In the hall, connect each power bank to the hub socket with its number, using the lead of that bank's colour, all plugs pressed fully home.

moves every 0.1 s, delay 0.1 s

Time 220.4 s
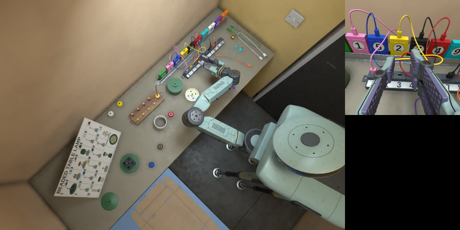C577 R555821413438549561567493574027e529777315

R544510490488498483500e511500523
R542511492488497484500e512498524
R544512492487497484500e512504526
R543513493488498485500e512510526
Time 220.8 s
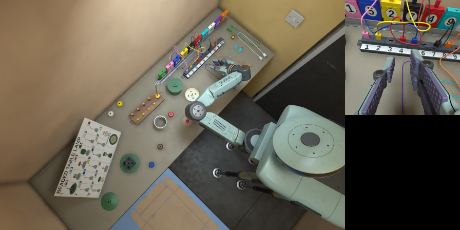C577 R574825409450572548563491578027e533778326

R543513494488498485500e513511526
R544513494487497484500e514511526
R542513494488497485500e515507523
R542512494488497485500e514508521
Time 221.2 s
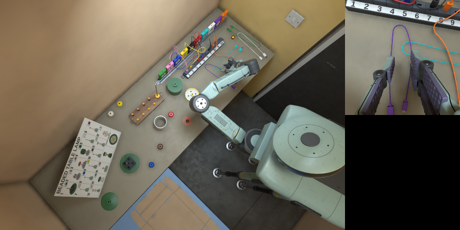C577 R593831406468590531557493582027e540782337

R543512494488497485500
R543513495488497485500
R543514494487497485500
R538511495488498487500e515516518
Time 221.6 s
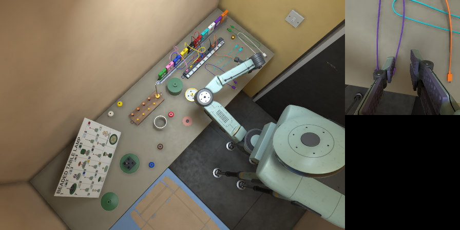C577 R612837403488599512552496585027e547790347

R529508496491499490500
R518505497495499494500
R507502499
hold
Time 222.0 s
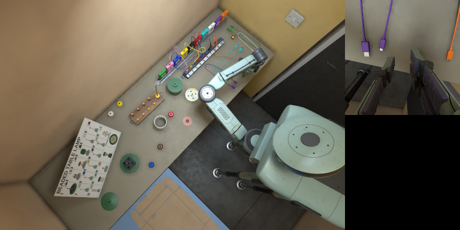C577 R623840401500600500550500587027e550793350

hold
B500499500
B500495500
B499487500
B498479500
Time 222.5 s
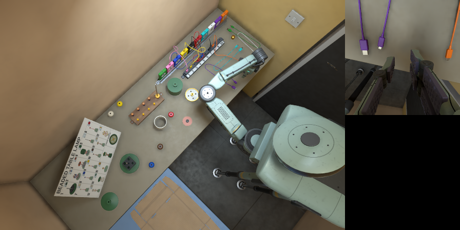C577 R624840403500600500550500587027e551794352

B497472500
B497467500
B497465500
B496465500
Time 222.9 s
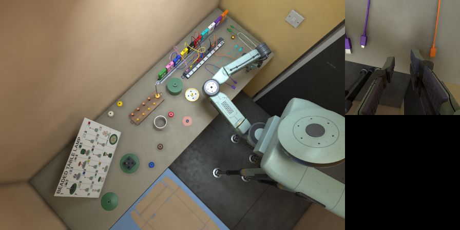C577 R631840413500600500550500587027e559794364

B497468500
B498473501
B498480501
B499489500
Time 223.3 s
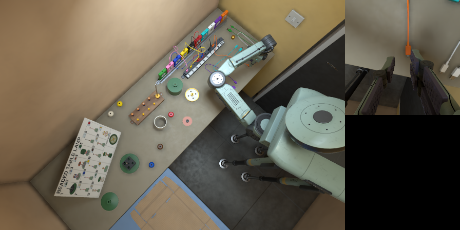C577 R639840424500600500550500587027e566794374

hold
hold
hold
hold
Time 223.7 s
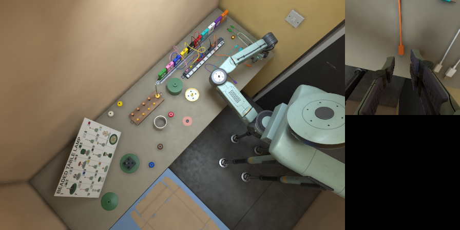C577 R640840426500600500550500587027e567794374

hold
hold
R492516503499500499497
R486532506498499497500
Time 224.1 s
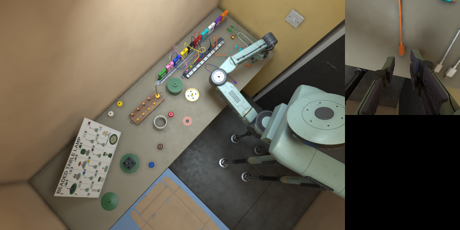C577 R638842426500600500550500587026e566795374

R489533504
R497523501
R500514500e500504500
R500508500
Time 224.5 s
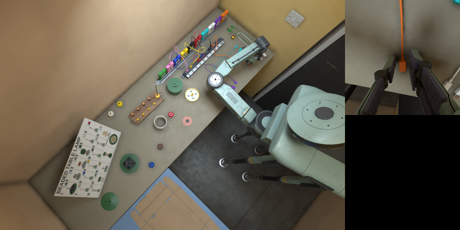C577 R636853427503600498549500587024e564802372

R500505500
R500503500
R500502500
R500502500500500500476
hold
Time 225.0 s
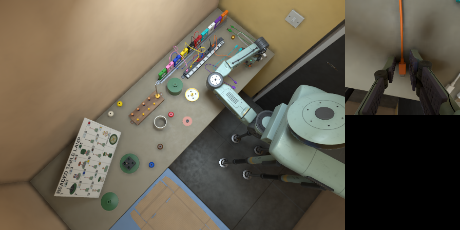C577 R636855427503600499549500587024e563802372

hold
hold
hold
hold
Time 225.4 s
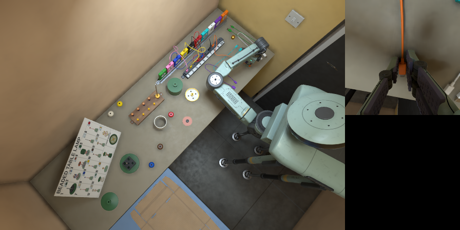C577 R636855427503600499549499587013e563802372

hold
hold
hold
hold
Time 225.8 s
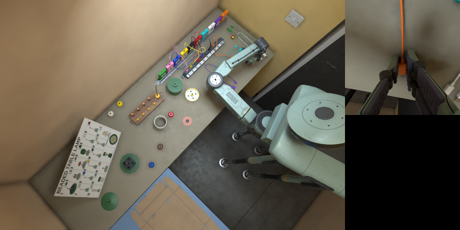C577 R636855427503600499549499587012e563803372

R500492499
R500482499
R500472500
R499466501501500501500e504480502
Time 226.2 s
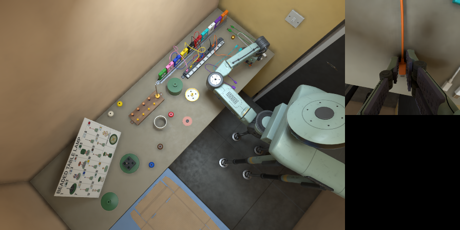C577 R636850427503600499549500587012e564799372

R496462506505501506500e506470502
R493459511510503511500e508462501
R492458514512503513500e510449497
R492459516513503514500e512449495
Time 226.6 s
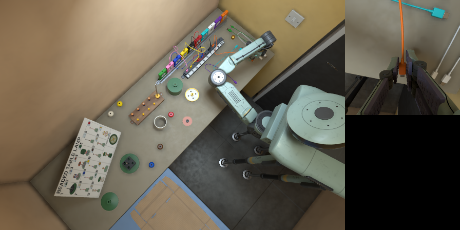C577 R634832430492599509552496585012e567782372

R491462520513503514500e515462498
R491464524512503514500e515477502
R492468529512503514500e517483505
R491471534513502515500
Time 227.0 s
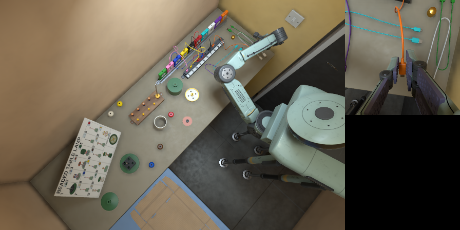C577 R630816440473592528557492582012e574770373

R492475537513502515500
R492478539512503515500
R492482541512503515500
R492486542512503515500
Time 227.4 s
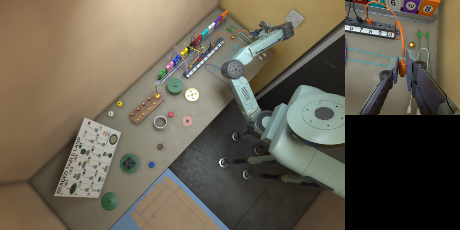C577 R627806454457579542561491579012e581765375

R493492543512502515500e518506514
R493498543512502515500e516518518
R493510541512502515500e514521517
R492519538512502516500
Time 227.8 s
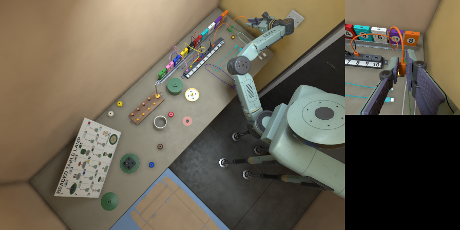C577 R623802475441557557565492575012e591769383

R487522536512502516500
R482521533511502515500
R475519533511502516500
R472517532511502516500
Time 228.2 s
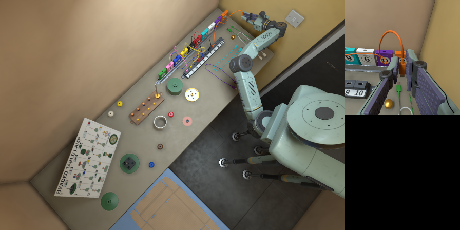C577 R617810491431531566568496573012e596777388

R470515530511502515500e504519507
R471514528510501514500e507519507
R476514522506501509500
R483515516502501503500
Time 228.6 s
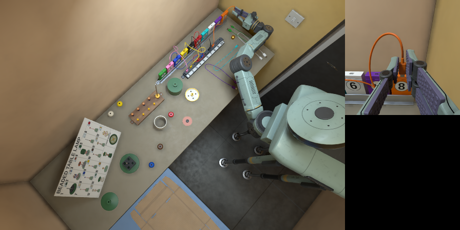C577 R604815504428505569569500572012e598786391

R486515513
R487514513
R490513509
R494510505
